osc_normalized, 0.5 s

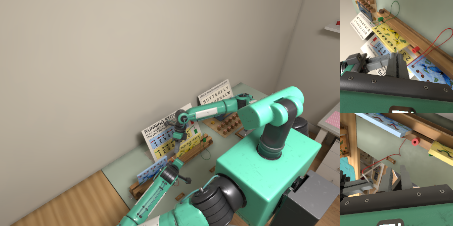R 538 14 215, -23 41 -88, 47 -75 -47, 18. L 453 71 228, 44 -68 -59, 8 68 -73, 3. Base. Camera -138 554 1279, 60 -45 -66, -63 -77 -5

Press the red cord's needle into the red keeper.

[-0.017, 0.027, -0.065, 0.000, 0.000, 0.000, 0.68, 0.190, -0.174, -0.420, 0.340, -0.382, -0.116, 1.00, 0.000, 0.000, 0.000]
